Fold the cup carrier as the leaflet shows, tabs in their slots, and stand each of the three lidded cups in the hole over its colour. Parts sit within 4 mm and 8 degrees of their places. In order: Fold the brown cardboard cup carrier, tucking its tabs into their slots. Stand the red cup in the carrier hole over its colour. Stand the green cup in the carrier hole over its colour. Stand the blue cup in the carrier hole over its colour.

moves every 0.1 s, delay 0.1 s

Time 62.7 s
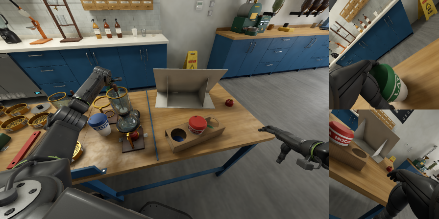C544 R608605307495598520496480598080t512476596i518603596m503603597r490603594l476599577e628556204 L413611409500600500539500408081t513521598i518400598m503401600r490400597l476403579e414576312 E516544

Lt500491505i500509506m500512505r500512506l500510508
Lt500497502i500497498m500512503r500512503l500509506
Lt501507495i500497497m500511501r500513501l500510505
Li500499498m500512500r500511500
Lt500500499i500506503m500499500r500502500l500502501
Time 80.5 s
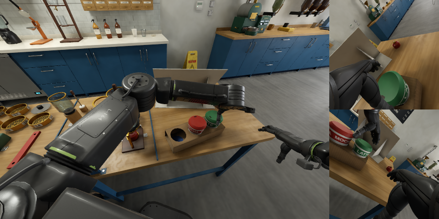C544 R607605308495598520496480598080t512476596i518603596m503603597r490603594l476599577e627556204 L564598344501600501474501403081t512524595i518396595m503398597r490396594l476402577e481549319 E516544

hold
R499497499 L499497499
R499493499e500492502 L499493499e502493499
R499487499e500486502 L499487499e502487499
R498481499e500479502 L499481499e502481499
R498475499e500475502 L499475499e501476499
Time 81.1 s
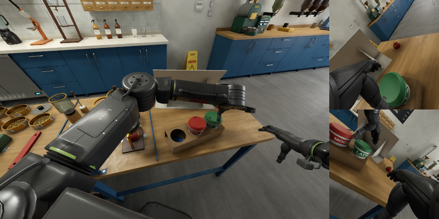C544 R607605307495598520496480598080t512476596i518603596m503603597r490603594l476599577e627556204 L565598344501600501474501403081t512524595i518398596m503398597r490396594l476402577e481549319 E516544

R498470499e500472502 L499470499e501472499
R499465500e500470501 L498465500e501469499
R499464499e500470501 L498465500e501469499
R499465499e500470501 L498465500e501470499
R499468499e500470501 L499468499e501471499
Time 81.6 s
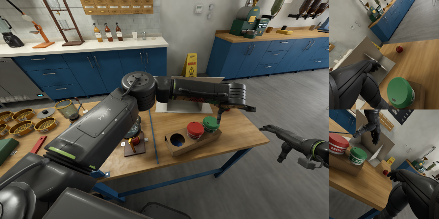C544 R607604307495598520496480598080t512476596i518603596m503603597r490603594l476599577e627556203 L565597344501600501474501404081t512524595i518398596m503398597r490396594l476402577e481548319 E516544

R499469500e500470502 L499469499e502471499
R499471500e500471502 L499471499e502472499
R498472500e500472502 L498472499e501473499
R498473499e500473502 L498473499e501474500
R498473499e500473501 L498473499e501474500
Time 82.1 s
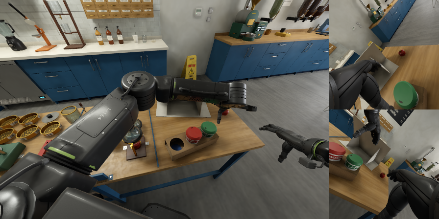C544 R607603308495598520496480598080t512476596i518603596m503603597r490603594l476599577e627556204 L564596344501600501474501403081t512524595i518398596m503398597r490396594l476402577e481547319 E516544

R499473499e500472501 L499473499e502474499
R499471499e500472501 L499471499e502473499
R499471499e500472502 L499472499e502473499
R498472499e500472502 L498472499e501474500
R498471499e500472502 L498471499e501473500
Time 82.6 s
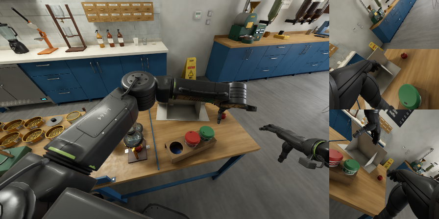C544 R607603308495598520496480598080t512476596i518603596m503603597r490603594l476599577e627556203 L565596344501600501474501403081t512524595i518398596m503398597r490396594l476402577e481548319 E516544

R498472499e500472502 L498472500e501473500
R499471499e500471502 L499472500e502473499
R499470499e500470502 L499470499e502472499
R499469499e500470502 L499469499e502471499
R499470499e500470502 L498470499e501471499
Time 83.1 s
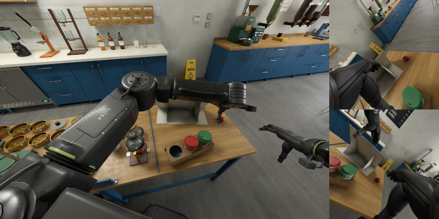C544 R607604307495598520496480598080t512476596i518603596m503603597r490603594l476599577e627556203 L565597344501600501474501403081t512524595i518398596m503398597r490396594l476402577e481548319 E516544

R498470499e500471502 L498470499e501471499
R498471499e500471502 L498471499e501473499
R498471500e500471502 L498471499e502473499
R498472499e500472502 L498472499e502474499
R499474499e501473502 L498475499e502475499
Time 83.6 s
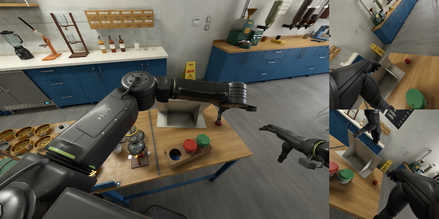C544 R607603308495598520496480598080t512476596i518603596m503603597r490603594l476599577e627556203 L564596344501600501474501403081t512524595i518398596m503398597r490396594l476402577e481548319 E516544

R499479499e501474503 L499479499e502477499
R499484499e501479503 L499485499e502483499
L499490499
hold
hold
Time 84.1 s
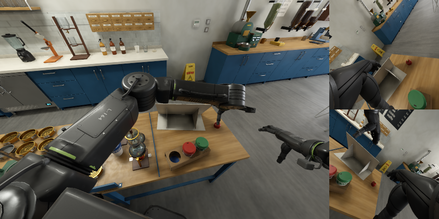C544 R607605307495598520496480598080t512476596i518603596m503603597r490603594l476599577e627556204 L565598344501600501474501403081t512524595i518398596m503398597r490396594l476402577e481548319 E516544

L498498499
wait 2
L478496509500504500500e477494508
L457493519499509500500e454491515
L440491527499513499500e434490518
L432490530498515499500
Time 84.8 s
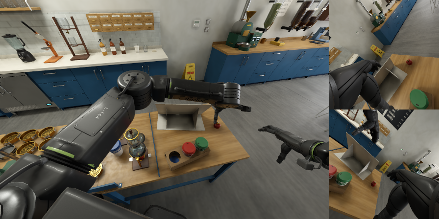C544 R607605308495598520496480598080t512476596i518603596m503603597r490603594l476599577e627556204 L557597348501600501469501405081t512524595i518398596m503398597r490396594l476402577e469546323 E516544

L430490531498515499500
L431489531498515500500
L432490530499516500500e432500499
L432491530499516500500e433502494
L431496528499516500500e436503490
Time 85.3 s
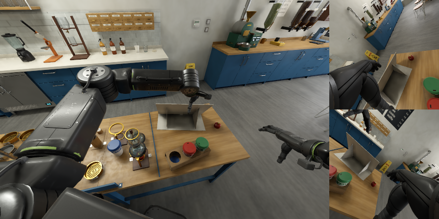C544 R608605307495598520496480598080t512476596i518603596m503603597r490603594l476599577e628556203 L532593360501600498449499414081t512524595i518398596m503398597r490396594l476402577e441546324 E516544

L429504526499515499500
L430517520499515499500
L433528515499515498500
L438539508499514498500
L443546504499513498500
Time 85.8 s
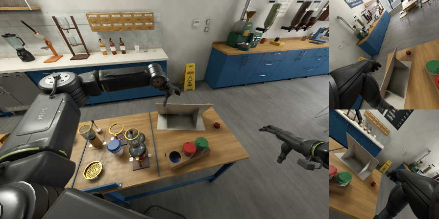C544 R608605307495598520496480598080t512476596i518603596m503603597r490603594l476599577e628556203 L505598369503600496432499426081t512524595i518398596m503397597r490396594l476402577e419552318 E516544

L446551500500512498500
L447553498500511497500e468522480
L447553495500511498500
L446552492500510498500
L444549488500510499500
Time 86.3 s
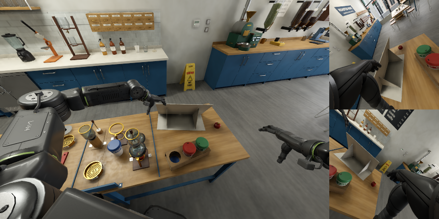C544 R608605307495598520496480598080t512476596i518603596m503603597r490603594l476599577e628556203 L484619369505600495421501438081t512524595i518398596m503397597r490396594l476402577e405561310 E516544

L442545484501509500500
L440541479501508500500
R499499499 L440537474501507501500
L439534472502506501500
L439533470502505502500
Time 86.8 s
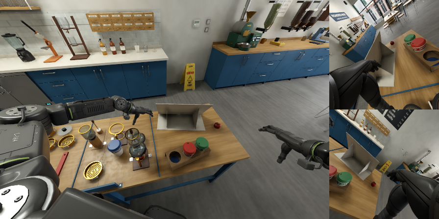C544 R608605307495598520496480598080t512476596i518603596m503603597r490603594l476599577e628556203 L462636362505600495415502448081t512524595i518398596m503397597r490396594l476402577e394566298 E516544

L439532470502505502500
L439532469502505502500
L440531470502505502500
L442530470501505502500
L446528473501505502500
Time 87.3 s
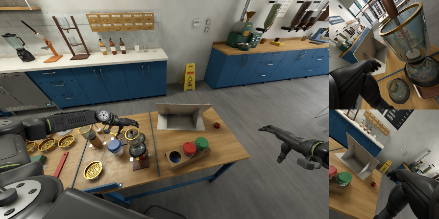C544 R608605308495598520496480598080t512476596i518603596m503603597r490603594l476599577e628556204 L438649350503600498411502454081t512524595i518398596m503397597r490396594l476402577e385566286 E516544

L451525475501505502500
L458522479502504502500
L464519482
L470516485501503501500
L475512487
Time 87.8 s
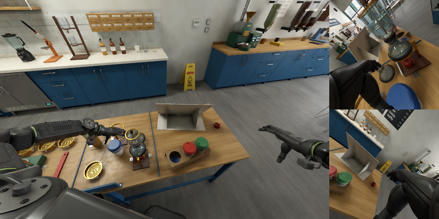C544 R608605308495598520496480598080t512476596i518603596m503603597r490603594l476599577e628556204 L421658341501600499409501458081t512524595i518398596m503397597r490396594l476402577e383566281 E516544

L484508491500502501500
hold
hold
hold
hold
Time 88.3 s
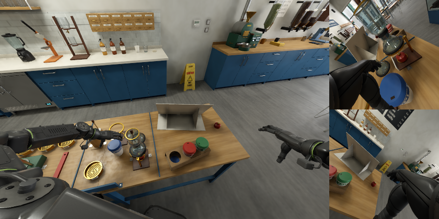C544 R608605308495598520496480598080t512476596i518603596m503603597r490603594l476599577e628556204 L416661339500600499408500460081t512524595i518398596m503397597r490396594l476402577e383566280 E516544

L500499499
hold
hold
L501499499
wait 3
L500510499
L500521499
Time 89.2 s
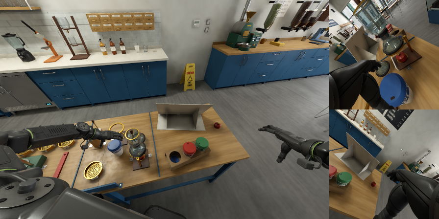C544 R608605308495598520496480598080t512476596i518603596m503603597r490603594l476599577e628556204 L416661339500600500408500460081t512524595i518398596m503397597r490396594l476402577e383566281 E516544

L499528499
L499530499
L500526499
L500522499
L501518499
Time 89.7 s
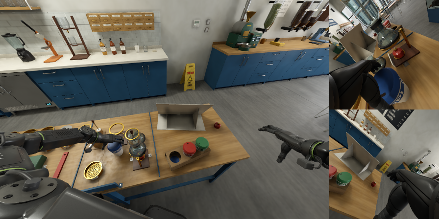C544 R608605308495598520496480598080t512476596i518603596m503603597r490603594l476599577e628556204 L416672339500600499408500460081t512524595i518398596m503397597r490396594l476402577e386574284 E516544

L500514499
L500510499
hold
hold
hold
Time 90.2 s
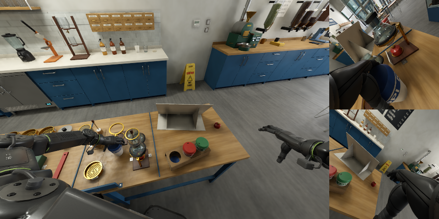C544 R608605308495598520496480598080t512476596i518603596m503603597r490603594l476599577e628556204 L416676339500600499408500460081t512524595i518398596m503397597r490396594l476402577e388577285 E516544

hold
Lt500498502i500502502m500503502r500503502l500503502
Lt500492505i500508505m500508505r500508506l500508506
Lt501488507i500512508m500512508r500512508l500511508
Li500509506m500512506r500512506l500510507
Lt500496502i500498498m500512503r500513503l500510505
L499501498t500506496i499499498m500513501r500512501l500499500
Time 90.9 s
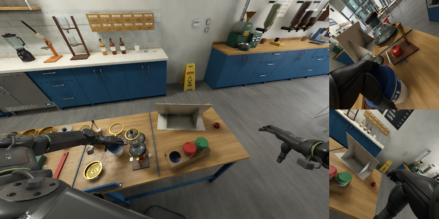C544 R608605308495598520496480598080t512476596i518603596m503603597r490603594l476599577e628556204 L416676339500600500408500460081t513517600i518401600m503410605r490409601l477415588e387577285 E516544

Lt500506495i499500499m500512500r500511500
Li500501499r500512500l500494497
Lt500484506i500512505m500499500r499500500l500496498
Lt500470510i500514505m501499500r500496500l500498499
Lt500462510i500515505m501501500l500501500
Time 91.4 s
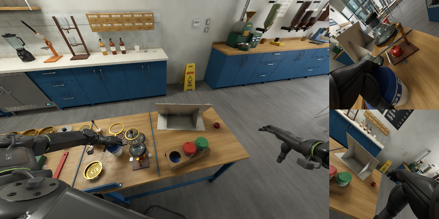C544 R608605308495598520496480598080t512476596i518603596m503603597r490603594l476599577e628556204 L416676339500600500408500460081t513522597i518405601m503418605r489421602l477412586e387577284 E516544

Lt501469508i499513505m500504500r500499500
Li499514505m500506500r500502501l499500500
Lt502478505i498517506m500508501r500503501l500497498
Lt502479503m500510500r500505501
hold
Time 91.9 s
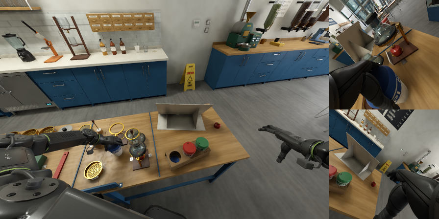C544 R608605308495598520496480598080t512476596i518603596m503603597r490603594l476599577e628556204 L415676339500600499408499460081t513511603i519403601m503416605r490418602l476412585e387576285 E516544

Lt500478503r500503500
L501500499
L502493499t497480503r501503500
L502483499
L504468499
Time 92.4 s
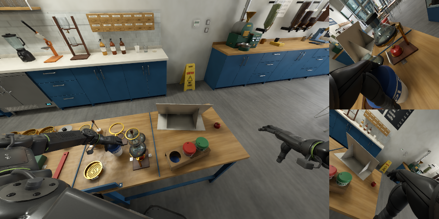C544 R608605308495598520496480598080t512476596i518603596m503603597r490603594l476599577e628556204 L416675339500600499408499460081t514510603i519403601m503416605r489419602l477411584e387575284 E516544

L507455499
L516445502t496480503i498518506m501510500
L525440507
L534439514500498499500
L539440520500497499500
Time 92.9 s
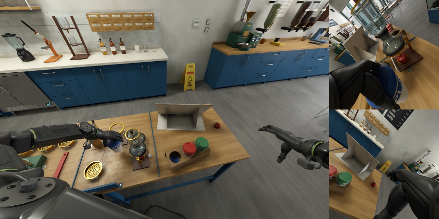C544 R608605308496598520496480598080t512476596i518603596m503603597r490603594l476599577e628556204 L421657341500600500408500460081t513510603i518405602m503416605r489418602l477411584e382564280 E516544

L542441524500496499500
L544443527501495500500
L545444527500494500500
L546444528500494500500
L546444529500494499500t497481503i498515505m501511500r502504501
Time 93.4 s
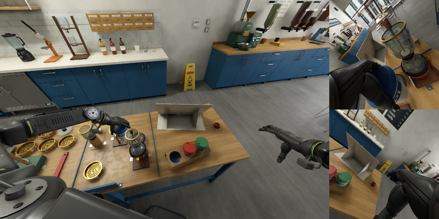C544 R608605308496598520496480598080t512476596i518603596m503603597r490603594l476599577e628556204 L438635350500600499411500455081t513510603i518405602m503416605r489418602l477410584e383562283 E516544

L546445528501494499500
L549448524501495499500
L553452518
L560463506501501500500
L565475492501505500500
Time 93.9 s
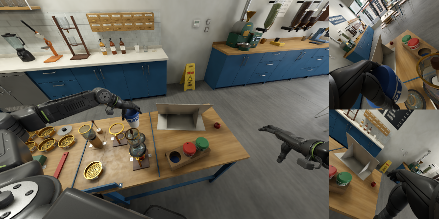C544 R608605308496598520496480598080t512476596i518603596m503603597r490603594l476599577e628556203 L457615360501600500414500450081t512510603i518405601m503416605r490418602l477410584e390563294 E516544

L566490477501510500500
L564503467501512500500
L562511460501514500500t497482503i497515505e523511521
L560517458501513500500e523512520
L558522458501508499500
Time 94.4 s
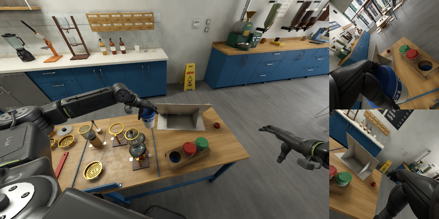C544 R608605307495598520496480598080t512476596i518603596m503603597r490603594l476599577e628556203 L482614351500600501408500462081t512510603i518405601m503416605r490418602l477410584e399567303 E516544

L556528459501501499500
L551536462500492499500
L545541466500485499500
L536542472500479499500
L529541477500475499500
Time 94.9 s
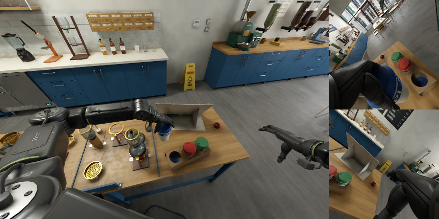C544 R608605307495598520496480598080t512476596i518603596m503603597r490603594l476599577e628556203 L503627337499600501410500457081t512511603i518405601m503416605r490418602l477410584e410578309 E516544

L524539482499473499500
L521538484499473499500t498483503i498514505m501511501
L519538485499473500500e530536495
L518538485500473500500e531533495
L517536486500474500500
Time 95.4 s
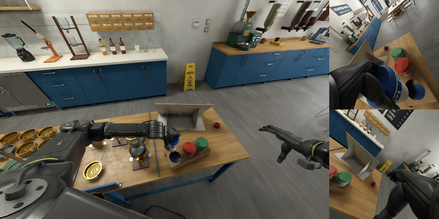C544 R608605307495598520496480598080t512476596i518603596m503603597r490603594l476599577e628556204 L513643330500600499430499429081t512511603i518403601m503416606r490418603l477410584e422593308 E516544

L515534487500476500500
L513529489500479500500
L510524490500483500500
L506516493500489500500
L503508496500494500500
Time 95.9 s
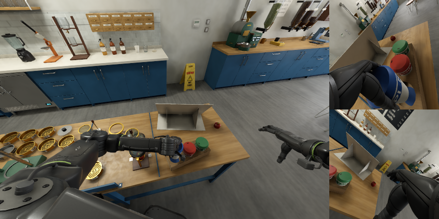C544 R607605307495598520496480598080t512476596i518603596m503603597r490603594l476599577e627556204 L519655326500600499454499411081t512511603i518403601m503416606r490418603l477410584e432603304 E516544

hold
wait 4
L498498499
hold
L497499499
hold
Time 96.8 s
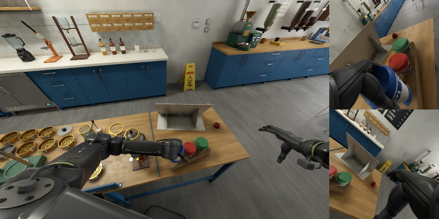C544 R607605308495598520496480598080t512476596i518603596m503603597r490603594l476599577e628556204 L519657325500600499457499410081t512511603i518403601m503416606r490418603l477410584e432604304 E516544

hold
hold
L499508500501500500500
L498518500501500501500t499484503i498514505m500512500
L498527499502500501500
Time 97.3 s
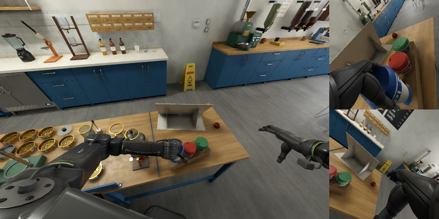C544 R608605308495598520496480598080t512476596i518603596m503603597r490603594l476599577e628556204 L519659326500600499457499410081t512511603i518404601m503416606r490419603l477410584e433605303 E516544

L498530499e505508494
L498530499
L498527499
L499522499
L499517499
